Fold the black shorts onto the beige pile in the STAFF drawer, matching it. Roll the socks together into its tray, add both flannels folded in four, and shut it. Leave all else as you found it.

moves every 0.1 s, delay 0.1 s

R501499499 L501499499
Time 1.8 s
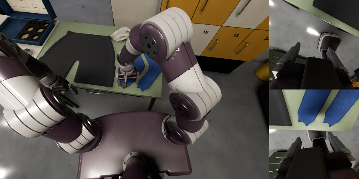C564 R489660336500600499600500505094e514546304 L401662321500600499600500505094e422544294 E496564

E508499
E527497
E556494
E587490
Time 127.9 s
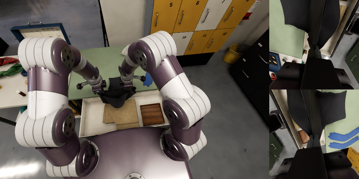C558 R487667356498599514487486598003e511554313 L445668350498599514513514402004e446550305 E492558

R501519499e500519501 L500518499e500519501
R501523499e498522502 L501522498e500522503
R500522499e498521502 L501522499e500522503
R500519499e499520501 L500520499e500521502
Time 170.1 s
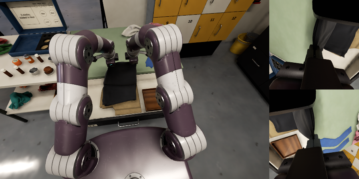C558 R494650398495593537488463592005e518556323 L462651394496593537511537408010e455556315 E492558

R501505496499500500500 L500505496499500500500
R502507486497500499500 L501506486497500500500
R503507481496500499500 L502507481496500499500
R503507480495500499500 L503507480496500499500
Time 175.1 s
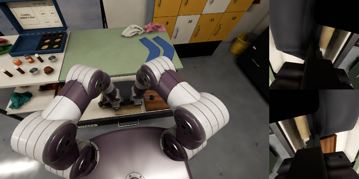C558 R501693343498598522488478597005e515572309 L468695339497598522512522403010e462573302 E492558

R501506493501500500500 L501506493501500500500
R501506493501500500500 L500506493501500500500
R501506493501500500500 L500506493501500500500
R501505493501500500500 L501505494501500500500
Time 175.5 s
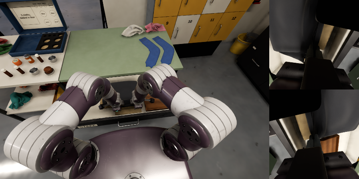C558 R501697340497597523488477596005e517576305 L469698336497597523512523403010e461576298 E492558

R501502495 L501502495501500500500
hold
hold
hold
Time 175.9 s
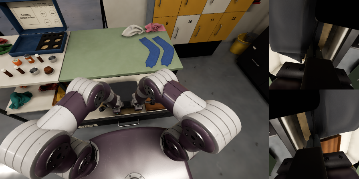C558 R501698338497597524488476596005e518578302 L469699334497597524512524404010e461578296 E492558

hold
R500503498 L500503499
R500507497500500500525 L500506498500500500520
L500504498
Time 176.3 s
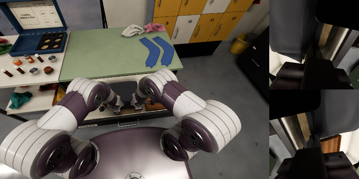C558 R501699338497597524488476596005e518579302 L469700334497597524512524404010e461579296 E492558

hold
hold
hold
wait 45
R500498499 L500498499
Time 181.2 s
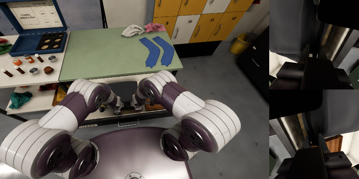C558 R501700338497597524488476596030e518580302 L469701334497597524512524404030e461580296 E492558

R501491498499500500500 L500491498499500500500
R501483498498500499500 L500483497498500500500
R500480497497500499500 L500479497497500500500
R500479497496500500500 L500479497497500500500
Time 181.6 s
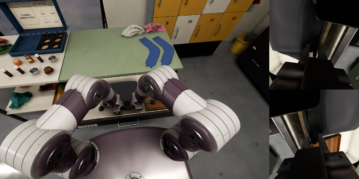C558 R502695337498597522488478597030e517575303 L469696333497597522512522403030e461576296 E492558

R500479497497500500500 L501480497497500500500
R502480499497500499503 L499480498496500499503
R510478506496500499500 L486478502496500499500
R518478513496500499503 L474478507496500500503
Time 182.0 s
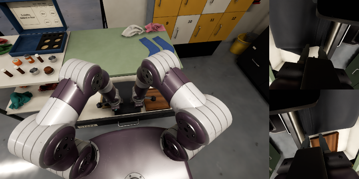C558 R502686337498598517488483598033e515565307 L468687333498599517512517402033e462565301 E492558

R517483513497500499500 L477483507496500500500
R512489509497500500500 L484489505
R509491506 L488491503498500500500
R508490506499500499500 L489490503
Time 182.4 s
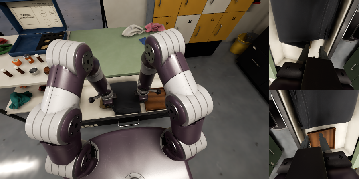C558 R509679342498599512488488598036e518555317 L459680336499599513512513402036e457556308 E492558

R509490507499500499500 L488491503498500500500
R511491506498501499504 L486491503498500501504
R511489507 L485489504497500500500
R511487509497500500500e514495495 L485486505e486495491
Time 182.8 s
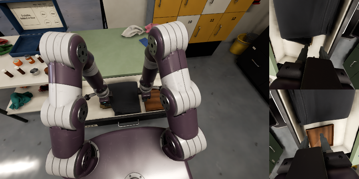C558 R513677344499599510488490599040e520554321 L454679337499599510512510401040e453554313 E492558

R512487510497500500500e517498488 L485487505497500499500e486497483
R516487507496499501500 L480487503496500498500
R521487508497499501505 L474486502497500498505
R526490509498500499500 L467490501498500500500
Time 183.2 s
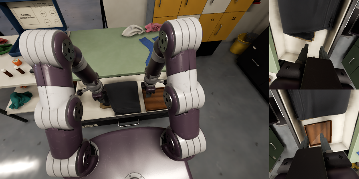C558 R520670349499600506488493599045e526549319 L445671340500600507512506401045e447549309 E492558

R527492509498500499500 L465492501498500500500
R528491509498500499500 L465491500498500500500
R528490508498500499505 L465491500498500501505
R528490508498500499500 L465491500497501501500
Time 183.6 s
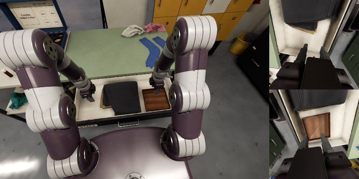C558 R532666353499600503488497599050e535547319 L430667340501600503513503401050e437547307 E492558

R528491508498500499500 L465491500
R520494506498500499500 L475493500498500501500
R509497502 L489497499
R502499500
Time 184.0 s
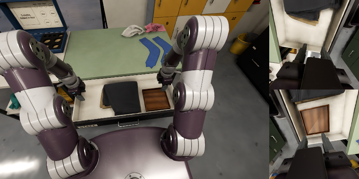C558 R542663356499600500488500599050e541547319 L418664341501600500512500401050e430547305 E492558

hold
hold
B501498501
B503493503
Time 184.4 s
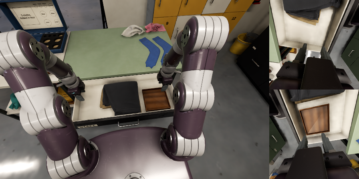C558 R542663356500600500488500599050e541547319 L418664341500600500512500401050e430548305 E492558

B507487505
B511480508
B514474510
B517468513
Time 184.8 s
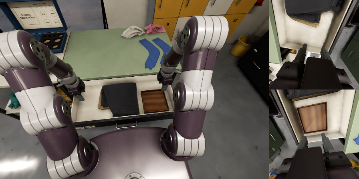C558 R542663357500600500488500599050e541547318 L418664341500600500512500401050e429548305 E492558

B520462515
B523457517
B526453519
B528449520
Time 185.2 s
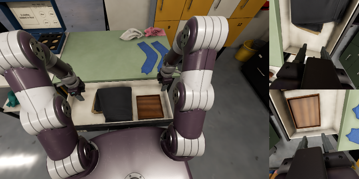C558 R542663357500600500488500599050e539547317 L418664341500600500512500401050e428548304 E492558

B530445521
B532442523
B533441524
B533440524
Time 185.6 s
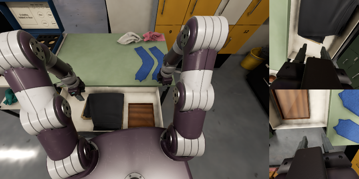C558 R542663357500600500488500599050e539547317 L418664341500600500512500401050e427548304 E492558

B533439525
B533439525
B533439524
B533440523
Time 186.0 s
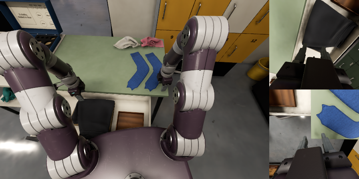C558 R542663356500600500488500599050e538547316 L418664341500600500512500401050e427548304 E492558

B532443523
B530446522
B527450520
B525454518
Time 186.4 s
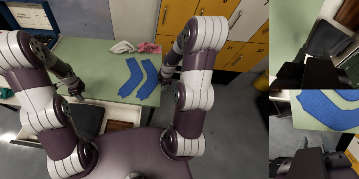C558 R541663356500600500488500599050e539547316 L417664341500600500512500401050e427548303 E492558

B523458517
B520463515
B516469512
B513475510
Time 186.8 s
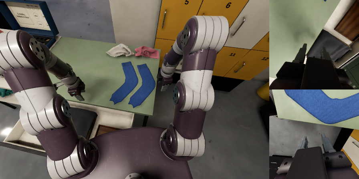C558 R541663356500600500488500599050e539547317 L417664341500600500512500401050e428547304 E492558

B510481508
B507488505
B503494502
hold
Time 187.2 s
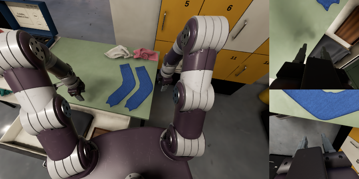C558 R541663356500600500488500599050e540547318 L417664341500600500512500401050e429547304 E492558

hold
hold
hold
hold
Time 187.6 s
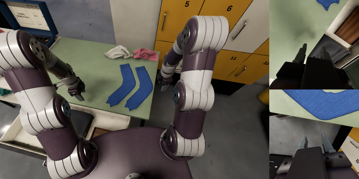C558 R542663356500600500488500599050e541547319 L418664341500600500512500401050e430547305 E492558

E504501
E516504
E531508
E534509
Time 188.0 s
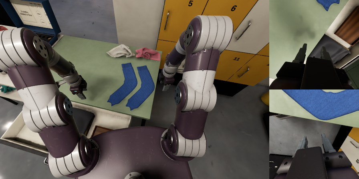C558 R546663355500600500491500600050e544547317 L422664344500600500508500400050e432547307 E494558

hold
hold
hold
hold
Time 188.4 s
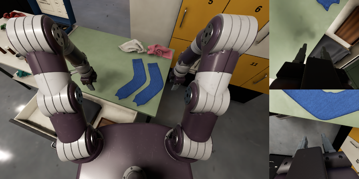C560 R558663350500600500501500600050e552546313 L433664351500600500498500400050e440547314 E500560

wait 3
R496500508501507501500 L513500497500497500500
R492501516502515501503 L526501495500494500503
R492502519502517501500 L531502494500493500500
R492502519502517502500 L531502494500493500500
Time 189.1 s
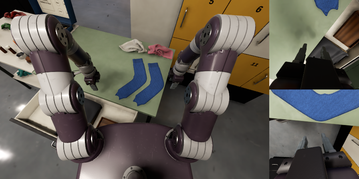C560 R557663353499600501513499599053e552548314 L439664351500600500503500400054e444546314 E500560

R491501520502517502500 L530501494500493499500
R491501519502517502500 L530501494500493499500
R491500519503517502500 L530501495500493499500
R491501520503517501503 L530501495500493499503
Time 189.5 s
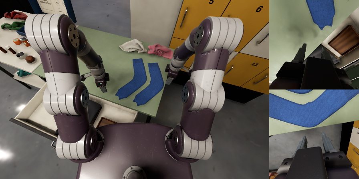C560 R553664362498600504538497592053e550551318 L452665348499600500514500401053e451546314 E500560

R491501520502516501500 L530501494500493499500
R492501519502516502504 L530502494500493499504
R492501519503517502500 L530502494500493499500
R491501519503517502500 L530501494500493500500
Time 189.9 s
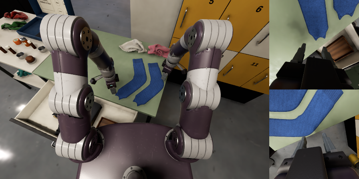C560 R549665371497600508561496579057e548555322 L466666346500600500524500403057e459546313 E500560

R491501519502517501500 L530501495500493500500
R491501519502516501503 L530502495500494499503
R491501519502516502500 L530502494500494499500
R492501519503516502500 L530502494500493499500
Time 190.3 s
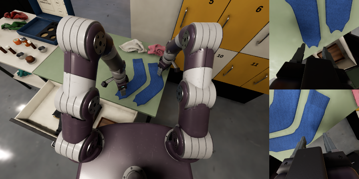C560 R545666380498599511579495561060e546559325 L479667344499600500534500406060e468547312 E500560

R492506516503515502500 L530506496500492499500
R492510514503513502500 L528511497500492499500
R492512514502512502500 L527512498500492499500
R492512514502512503500 L527513497500492499500
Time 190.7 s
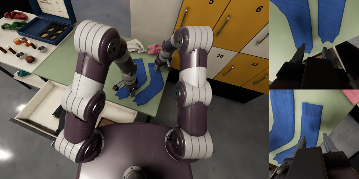C560 R542669388498599515591496540060e544564329 L492670342499600500545501411060e476551312 E500560

R492511513503512503500 L528513497500491499500
R492511512503512502500 L528512497500491499500
R492512513502512502500 L527512497500492499500
R492511513502511502500 L525512498500493499500
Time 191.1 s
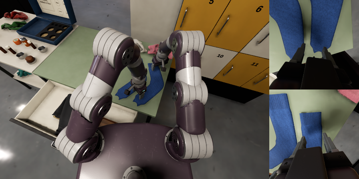C560 R538674395498598518597498522060e542570333 L504676341499600500557501418060e485557313 E500560

R495506507502507502500 L516507499500495499500
hold
hold
hold
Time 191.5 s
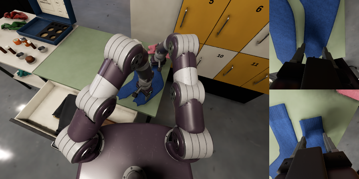C560 R536678398497598521599500511060e541575335 L511680340500600500563500422060e490561313 E500560

L499500499
hold
R500501500 L499501499
R500504499 L500504499
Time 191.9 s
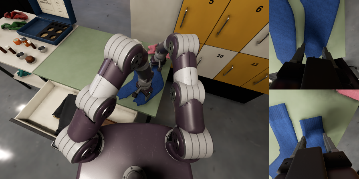C560 R536678398497598521599500512060e541574335 L511680340500600500563500422060e490561313 E500560

R499506499 L500506499
R499506499 L500506499
R499506499 L500506499
R500506499 L500507499
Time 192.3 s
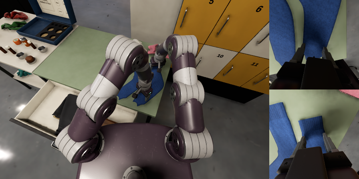C560 R536681398497598521599500512060e541576336 L511682340500600500563500422060e491562314 E500560

R500504499 L500505499
hold
hold
R499500500500500500490 L499501499500500500490
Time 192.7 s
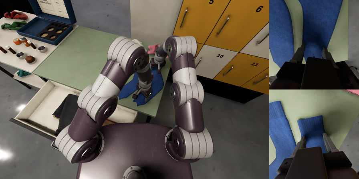C560 R537683398497598521599500512060e541578336 L512684340500600500563500422060e491564315 E500560

R499501500500500500490 L500502499500500500490
R500501499500500499492 L500502499500500500490
L499502499
hold
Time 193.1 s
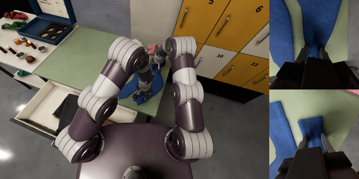C560 R537683399498598521599500512042e541578337 L512684340500600500563500422043e492564315 E500560

hold
R499501499500500500490 L499502499500500500490
R499501499500500500490
R499501499500499500492 L499502499500500500492
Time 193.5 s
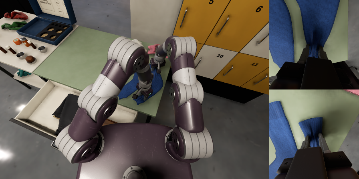C560 R537683399498598521599500511032e541578337 L512684340500600500563500422033e492564315 E500560

hold
R500501499500500500500
R500501499500500500490 L499502499500500501490
R500501499500500500490
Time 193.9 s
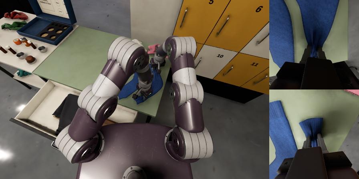C560 R537683399498598521599500512024e541578337 L512684340500600500563500422025e492564315 E500560

hold
hold
R499501499500500500493 L499502499500500500492
R499501499500500500493 L499502499500500500492
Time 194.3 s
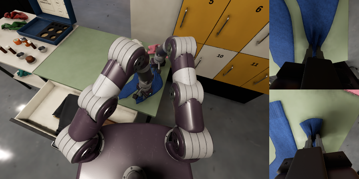C560 R537683399497598521599500512015e541578337 L512684340500600500563501422015e492564315 E500560

hold
hold
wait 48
R498493500502500500500 L497495499
R496486500504500501500 L495487500
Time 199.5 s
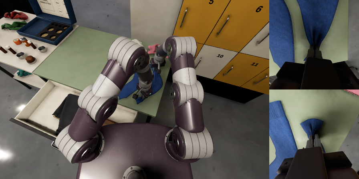C560 R536683399497598521599500512007e541578337 L512684340500600500563500422007e492564315 E500560

R495482500505500501500 L495483500
R495481500505500500500 L495482500
R496481501504500500500 L495482500
R496482501504500501500 L495483500
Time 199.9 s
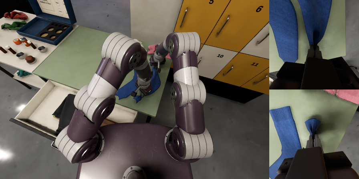C560 R535675399497596528599500512007e540572334 L510677341500600501563501422007e489559313 E500560

R495482501505500501500 L496483500
R495482501504500500500 L495483501
R491484502502500500500 L490485502
R486486504501500500500 L486486504
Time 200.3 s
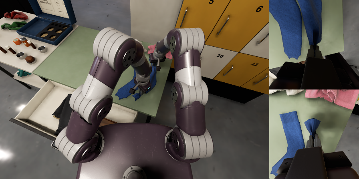C560 R533668400496594533599500512007e539566330 L508670342500600501563501422007e485554310 E500560

R483486506 L483487505
R483486505 L483487506
R484485505 L484486505
R484487505 L484488504
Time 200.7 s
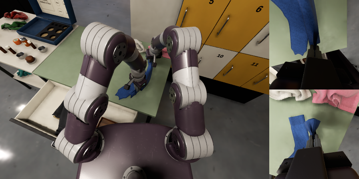C560 R526662402496594534599500512007e536564329 L501664344500600500563500422007e479550309 E500560

R484495505 L484495505
R484504505 L484503505
R484507506 L484507505
R484507505 L484508505
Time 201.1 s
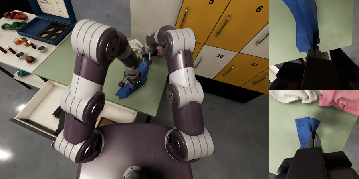C560 R519661405496594534599500512007e532566330 L494663347500600500563500422007e475548310 E500560

R484506505 L484507505
R485505504 L485506505
R491503502 L491503502
hold
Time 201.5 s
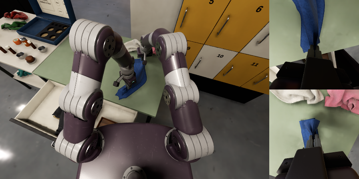C560 R512664408496594534599500512007e528571331 L488666349500600500563500422007e472550313 E500560

L500499499
hold
hold
hold
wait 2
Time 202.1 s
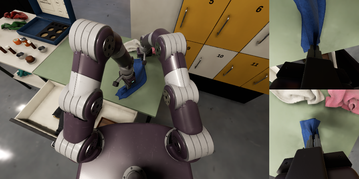C560 R512664408496594534599500512007e528571332 L487666349500600500563500422007e472550313 E500560

hold
R503504498 L503504498
R507508496 L507508496
R508509496 L508509496
R507508497 L507508497
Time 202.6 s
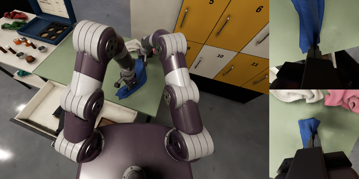C560 R514666407496594534599500512007e529572332 L489669349500600500563500422007e473551314 E500560

R500509499 L500508499
R492510501 L492509502
R489509503 L489510503
R489509503 L489510503
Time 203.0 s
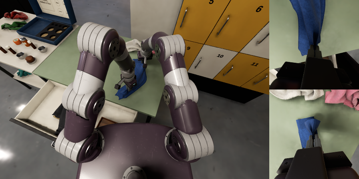C560 R513671407496594534599500512007e528575333 L488673349500600500563500422007e474554317 E500560

R489509503 L489510503
R490509503 L490510503
R492510502 L492510503
R493510502 L493510502
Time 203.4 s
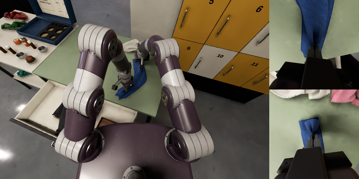C560 R509676409496594534599500512007e526580335 L484678351500600500563500422007e472557320 E500560

R494510502 L494511501
R495510501500500500507 L495510501500500500507
R497505500 L497506500
R499501499
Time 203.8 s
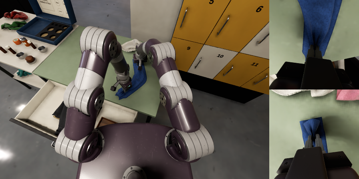C560 R506680410496594533599500512014e524585336 L482683352500600500563500422014e472561323 E500560

hold
R500499499
hold
hold
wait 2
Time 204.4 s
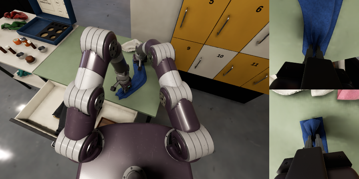C560 R506681410496594534599500512014e524586336 L481683352500600500563500422014e472561324 E500560

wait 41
R500499499501500500514 L500499499500500500514
hold
hold
hold
hold
hold
hold
hold
hold
hold
hold
hold
hold
hold
